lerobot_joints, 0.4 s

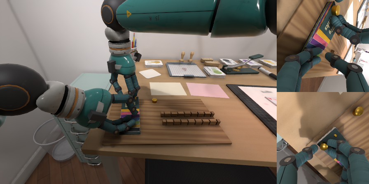R joints 81 12 -60 58 -117 88 7, 522 42 45, 0 0 -100, -63 -78 0, 21, tips 0 -20 145, 12 18 146, -12 18 146. L joints 26 32 -34 115 -137 55 -5, 424 16 43, 39 -66 -65, 42 -50 76, 8, tips 0 13 145, 12 -11 146, -12 -12 147. Torso joints 461. Base. Head -1 35. Camera 195 -1 285, 82 -1 -57, -2 -100 0
{"right_j1.pos": 80.8, "right_j2.pos": 11.8, "right_j3.pos": -60.4, "right_j4.pos": 57.8, "right_j5.pos": -117.4, "right_j6.pos": 88.3, "right_j7.pos": 6.8, "right_grip.pos": 16, "right_thumb_x.pos": 0.0, "right_thumb_y.pos": -19.6, "right_thumb_z.pos": 145.4, "right_index_x.pos": 11.5, "right_index_y.pos": 18.3, "right_index_z.pos": 146.5, "right_middle_x.pos": -11.5, "right_middle_y.pos": 18.3, "right_middle_z.pos": 146.4, "left_j1.pos": 26.1, "left_j2.pos": 31.8, "left_j3.pos": -33.7, "left_j4.pos": 115.5, "left_j5.pos": -137.3, "left_j6.pos": 55.4, "left_j7.pos": -5.0, "left_grip.pos": 6, "left_thumb_x.pos": 0.0, "left_thumb_y.pos": 13.3, "left_thumb_z.pos": 145.2, "left_index_x.pos": 11.5, "left_index_y.pos": -11.4, "left_index_z.pos": 146.4, "left_middle_x.pos": -11.5, "left_middle_y.pos": -12.0, "left_middle_z.pos": 146.7, "t1.pos": 461.2, "forward.pos": 0.0, "left.pos": 0.0, "turn_left.pos": 0.0, "pan.pos": -1.0, "tilt.pos": 34.9}

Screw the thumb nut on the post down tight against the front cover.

{"right_j1.pos": 83.7, "right_j2.pos": 13.8, "right_j3.pos": -67.0, "right_j4.pos": 59.1, "right_j5.pos": -111.3, "right_j6.pos": 84.8, "right_j7.pos": -46.2, "right_grip.pos": 17, "right_thumb_x.pos": 0.0, "right_thumb_y.pos": -19.0, "right_thumb_z.pos": 145.4, "right_index_x.pos": 11.5, "right_index_y.pos": 18.3, "right_index_z.pos": 146.5, "right_middle_x.pos": -11.5, "right_middle_y.pos": 18.4, "right_middle_z.pos": 146.4, "left_j1.pos": 26.0, "left_j2.pos": 31.8, "left_j3.pos": -33.7, "left_j4.pos": 115.2, "left_j5.pos": -137.1, "left_j6.pos": 55.0, "left_j7.pos": -5.3, "left_grip.pos": 9, "left_thumb_x.pos": 0.0, "left_thumb_y.pos": 13.4, "left_thumb_z.pos": 145.0, "left_index_x.pos": 11.5, "left_index_y.pos": -18.5, "left_index_z.pos": 148.5, "left_middle_x.pos": -11.5, "left_middle_y.pos": -12.6, "left_middle_z.pos": 146.3, "t1.pos": 461.1, "forward.pos": -0.2, "left.pos": -0.2, "turn_left.pos": 0.0, "pan.pos": -1.0, "tilt.pos": 34.9}
